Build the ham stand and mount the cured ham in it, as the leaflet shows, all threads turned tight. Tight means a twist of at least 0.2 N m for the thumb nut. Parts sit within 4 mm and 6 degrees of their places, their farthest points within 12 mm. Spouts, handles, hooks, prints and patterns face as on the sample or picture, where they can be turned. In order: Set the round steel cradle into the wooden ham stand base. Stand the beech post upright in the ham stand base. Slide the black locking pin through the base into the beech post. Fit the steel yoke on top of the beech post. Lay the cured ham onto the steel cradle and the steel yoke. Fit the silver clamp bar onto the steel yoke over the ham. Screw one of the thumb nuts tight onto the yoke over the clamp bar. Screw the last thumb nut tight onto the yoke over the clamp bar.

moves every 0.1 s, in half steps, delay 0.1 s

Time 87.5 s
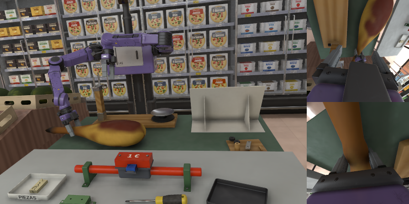C517 R377635581529595487541500591060e337541656 L432562602492594466480465408094e517514603

L587552424455508509500
L588556431457508510500e614534518
L590558436457510510500e616542528
L591562439457512510500e622552539
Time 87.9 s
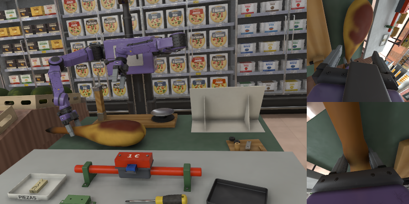C517 R377635581529595487541500591060e337541656 L449573586484578439479437425094e543521606

L591566443458514512500
L587570444460514513500
L583572444459516515500
L574578443459516515500
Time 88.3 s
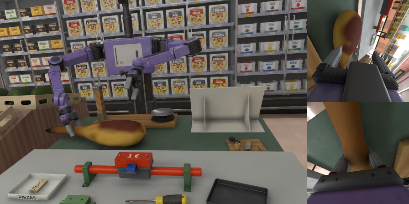C517 R377635581529595487541500591060e337540656 L466585576472558424479419446094e564531617

L569582440461518516500
L560586436464518517500
L551590431466520518500
L538592427469520517500
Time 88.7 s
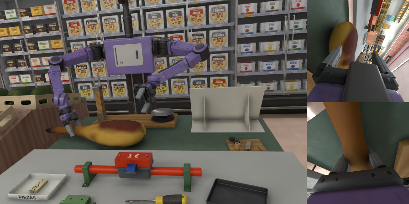C517 R377635581529595487541500591060e337540656 L478600565459535416484406468094e573541626

L527590427471520516500
L513574438479516515500
L507552453485512511500
L501526472
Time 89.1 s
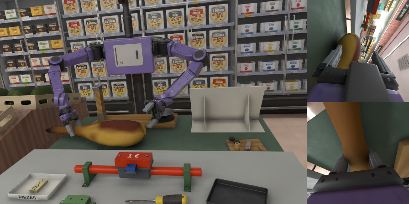C517 R377635581529595487541500591060e337540656 L483615553447517417491402485094e568550624

L499508487
hold
hold
hold
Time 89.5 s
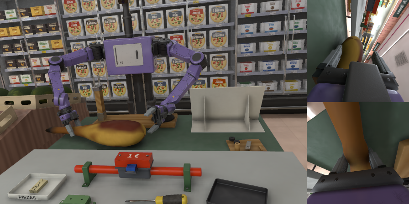C517 R377635581529595487541500591060e337540656 L484618551445514418492401488094e567551624

hold
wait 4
R494500499 L493502495
R496500500 L489508489
R498502499 L481518479e477520488
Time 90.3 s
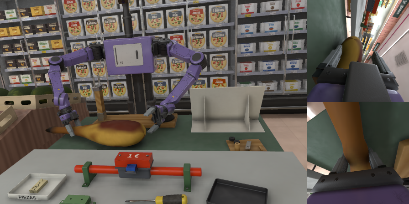C517 R377635581529595487542500591060e337540656 L483618550445514418492401488094e566551623

L475528472
R499502497 L469532465499500502500
L472534460
R500506489502500501500 L500508489 B500500500
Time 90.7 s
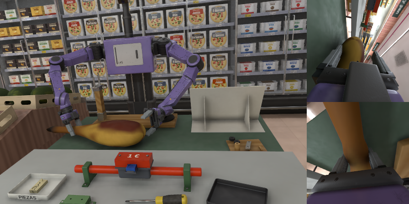C517 R377635582529595487544500590060e338540655 L479620547445513417492401489094e561554621

hold
hold
L502508490
hold
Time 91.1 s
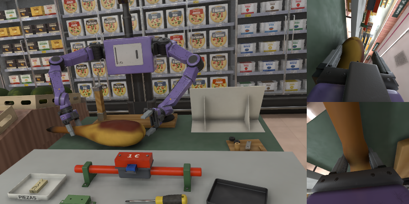C517 R377635582529595487543500590060e338541655 L479620547445513417493401489094e561554621

L500508489
hold
R502506490
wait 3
L503510488503500499483
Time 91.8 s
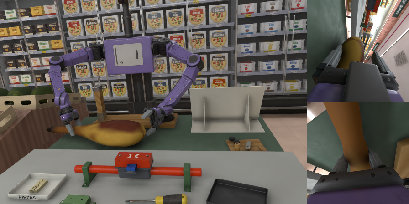C517 R377635582528595487543499590060e338541655 L479620547445513418493401489094e561554621

L503510488503502497500
L507510488506504496500
L511506489509508495500
L516508487511508494500
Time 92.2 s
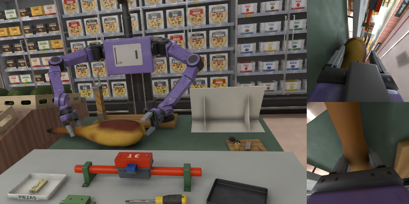C517 R377636582529595487542499591059e338541655 L479621547444516419490401487078e562554621

L518510488511510494500
R507500494 L513508499511510494500
L512504503510508491500
R506500496499504497500 L507504503509506493500
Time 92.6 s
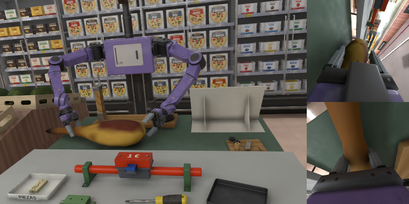C517 R377636581528595488542499591059e337540656 L481622545440524423485403481077e564550621

L507506499506504496500
hold
R504502495 L503504499503502499500
L500502500
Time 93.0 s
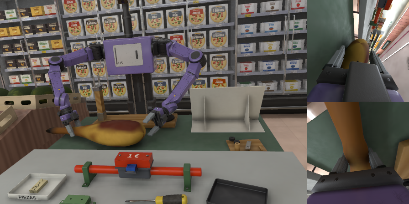C517 R377636581528595488542499591059e338540655 L482623546439529426482404477077e565548621

R503502497 L498502499
hold
hold
hold
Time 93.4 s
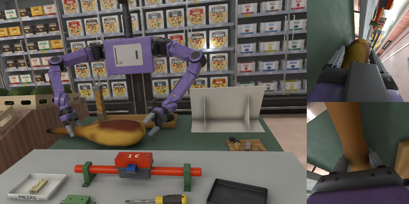C517 R377636581528595488542499591059e338540655 L482623546439530427481405477077e565548621

hold
hold
L503502499
hold
hold
L503502499
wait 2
R505498498 L496502494
R505496498 L489504489498500499500
L478506480497500501500
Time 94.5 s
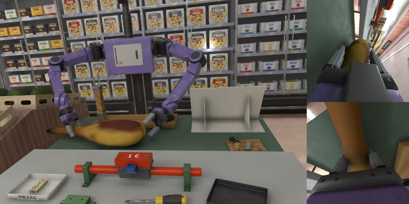C517 R377636581528595488542499591059e338540655 L482623545439530427481405477077e564548621

L471510472495498502500
L465512464493498506500
L466514462490500509500
L470510463486500512500
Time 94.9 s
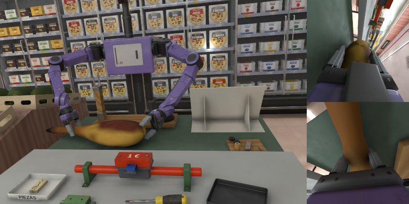C517 R377635581528595488542499591059e338540655 L476625539439525425484403481077e557552617

L470508468486500512500
L471508470488500508500
L473506477493502506500
L479506489497502503500
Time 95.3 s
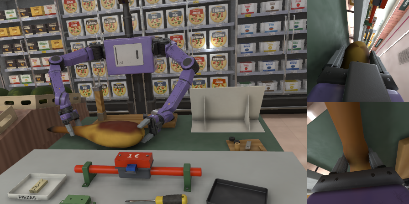C517 R377635581527595486545500589059e337540656 L474625535438514423491401489078e551557615

hold
L480506500
L477506503
hold
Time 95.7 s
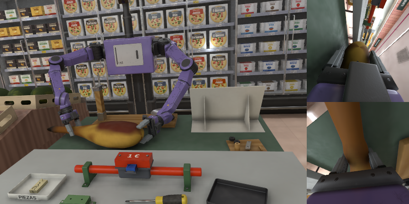C517 R377635581527595486546500589059e337540656 L473625534438513423491401490078e550557615

L476506505
hold
hold
L481506505503504499516
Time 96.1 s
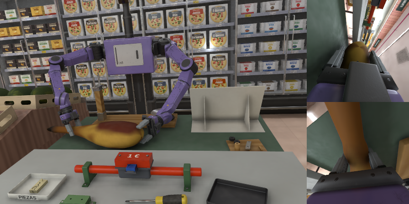C517 R377635581527595486546500589059e337540656 L473625534439513422492401490078e550558615

L484506502
L500502496500500500500
L516500494e508504506
R509500499 L522500494498498499500
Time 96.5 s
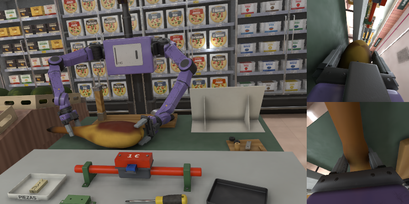C517 R376636581527595486545500589059e337540656 L471626534438513423492401490094e549558615

L519498497
L509498495
L499500491
L493502482502504501500
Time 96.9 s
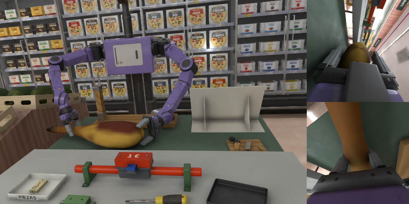C517 R376635581527595487545500589059e337540656 L474626533438513422491401491094e550558615

L489500476502506501500
L488500471502508501500
L486502472500508500500
R510502502 L488504477501506498500
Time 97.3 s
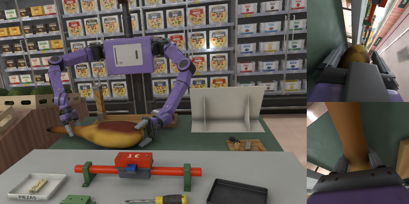C517 R376635580527595487545500589059e337540656 L471626528435513425491401490094e546558613

L489502485
L495500491502502501500
hold
hold
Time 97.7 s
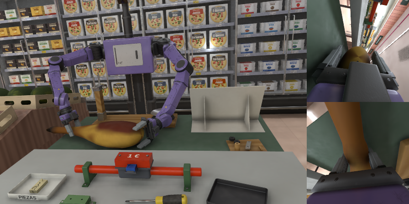C517 R376635580527595486545500589059e337540656 L470626526434514427491401490094e543558612

L503500499500500500483
hold
hold
hold
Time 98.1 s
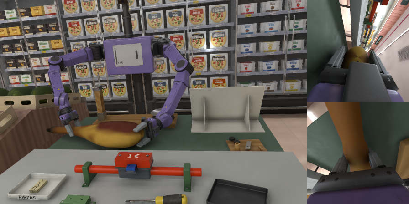C517 R376635581527595487545500589059e337540656 L470626526434514427491401490077e543558612

L502500501
L499500502
L497502503
L491502505
L486502507
L483502510
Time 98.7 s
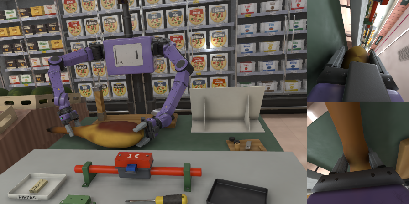C517 R376636581527595486545500589059e337540656 L469626527434513426491401490077e543558612

L483502510
hold
hold
L485504511
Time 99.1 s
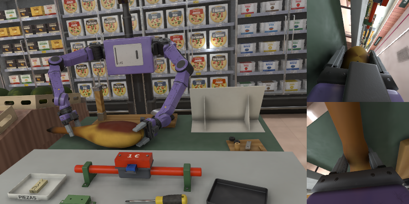C517 R376636581528595486545500589059e337540656 L469626527435513425492401489077e543558612

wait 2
R509490499 L485494509
R509480499 L483484508
R509460499 L483464508
R510442502 L485440509e529470499
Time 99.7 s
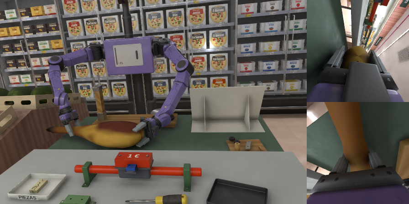C517 R376635581527595487544500590059e337540656 L469626527435515425491401489079e544558612

R512422503 L489418511e538466503
R517412507 L495406517
R522406514496496498500 L504408526497502507496
R528404516498494499500 L510410533499500508500
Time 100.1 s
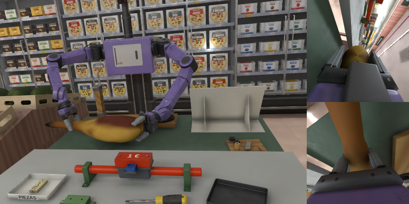C517 R377623582527596488544499590059e334534659 L469615529435516426489401489080e552551613

R534402521497492501500 L520412541499498508500
R539400525497492501500 L525410548498498510500
R544396530497492501500 L529408554498498510500
R544394530497492501500 L531406555498498510500
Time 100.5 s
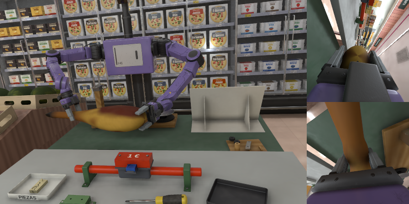C517 R381611585524596490542499591059e333529662 L475605534437515424491401488080e561546617

R545392528497490501500 L531406555498498510500
R544394525497490501500 L531408550498496510500
R543392521499490502500 L530408547499496513500
R544392519499490502500 L531408546499496513500
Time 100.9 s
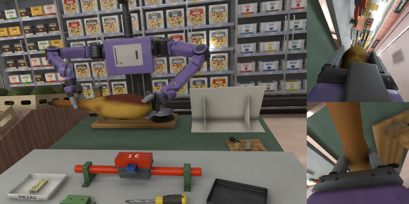C517 R388593590521598492538499593059e332521664 L484591543440514421496401486080e575538628

R545390517497490501500 L531408544499496513500
R546390515497490501500 L530408541497496512500
R545390512497490501500 L531408539497496512500
R548390510499490502500 L532410537499496513500
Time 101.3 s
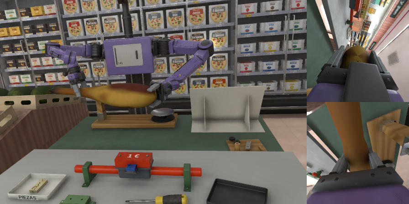C517 R393578592517598494534500594059e333516663 L491581548442512419500401485080e581534637

R549390508499490502500 L535412536499496513500
R550390506499490502500 L535414535498496514500
R554390506498490504500 L536418537498494514500
R558392507500490504500 L540426539497494516500
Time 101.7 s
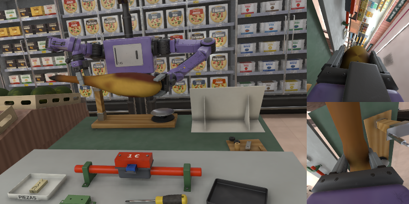C517 R401560592512599497529500596059e339505658 L501568554445511417506402483080e589532654

R564400512499488506500 L547438548499494517500
R571412522501488507500 L552454557500492520500e516498591
R577436535501488507500 L555482569500492520500
R577460548501490507500 L553508579500492520500
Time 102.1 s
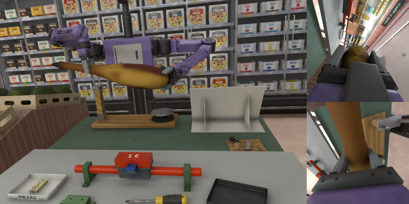C517 R410547593504600499524500597059e346497654 L510564561449508415514403482080e591532666

R572490561502492505500e528488479 L546532587501494518500
R564510569501492503500 L537542587500496515500
R556524572502494501500 L528550588501498513500
R550532571502494501500 L523552584501498513500
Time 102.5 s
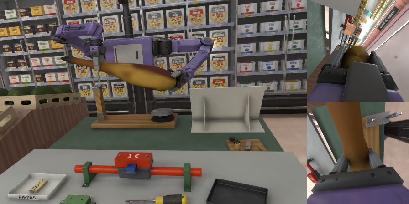C517 R421547603496600501520500598059e353493650 L521573575452505413523404482080e591533684

R546536572 L519552582
R543538573501496498500 L517552579500500511500
R541540572501496498500 L515552578500500511500
R540538569501496498500 L512550575500500511500
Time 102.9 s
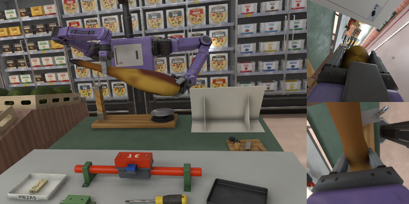C517 R429557616491600502519499598059e356494647 L528587590453504412528406481080e590530692

R532530557 L505536561
R524518541500498496500 L499520543
R517504522 L491502522499502506500
hold
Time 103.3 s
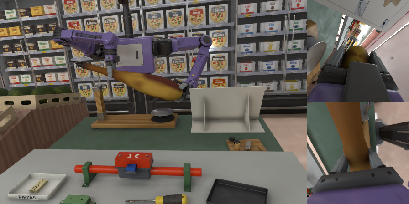C517 R432563624489599503518499598059e357496644 L531595599454504411530406481080e590529692

R507490503
hold
hold
hold
R507496505496498494500 L483486504
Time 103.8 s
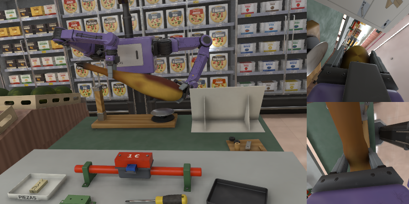C517 R433563624489599504519499598059e358496644 L531596599454504411530407480080e590529691

R505506504495500496500 L483492504
R502522505497502497500 L481506503497502503500
R502532505496504498500 L481516503497502501500
R502540505 L480524502
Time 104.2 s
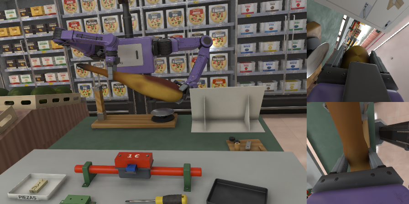C517 R432567625490599503519499598059e357498643 L531599599454504411529406481080e590532688

R503540503 L482526501
R506538502 L482528501
R506534502 L481528503498502504500
R506528502 L481526503
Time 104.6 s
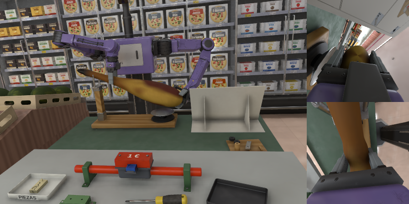C517 R432574625489599503519500598059e358500641 L531606599454504411528406481080e591535681

R506522501 L481520503
R506512501 L479516504e492502401
R506506501 L483512504e484494380
L486506503e479494391
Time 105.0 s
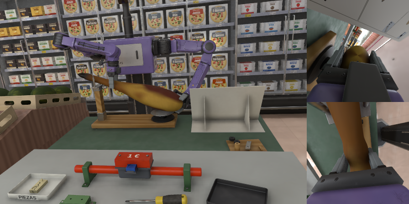C517 R432581626488599503520499598059e359503639 L530613599455504411529406481080e590536661

L487500501497504501510
R502488501 L491496501497502501504
R497488501497502497500 L502498501
R487484499 L515498500500500500500e512504549
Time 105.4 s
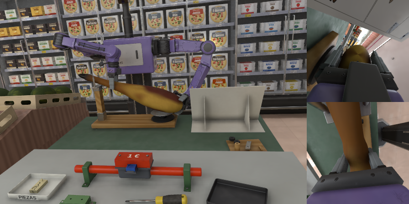C517 R432582626488599502520500598059e359503639 L530614599454503411530406482084e588536653

R478482500500502500500 L528498501500500500510e520506591
R471478503501504503500 L538496508e521508615
R472480505500504504500 L540492517e513504608
R478482506500504504500 L542484529e506492603
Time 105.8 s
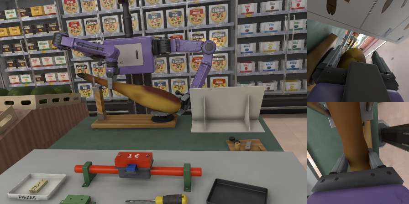C517 R429581625487599502519500598059e357502640 L534614599454502411530406482094e591536665

R486476503500502504500 L538474538e501480600
L535464545
L530460547
L524464541
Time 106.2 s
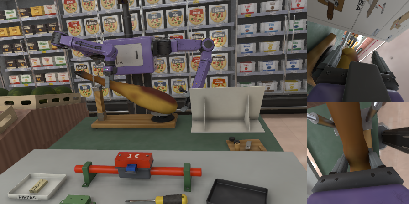C517 R425579626484599503520501598059e356501643 L540610605454503411530406481094e591534683

L513474530
L506486516
hold
L502498501500500500500
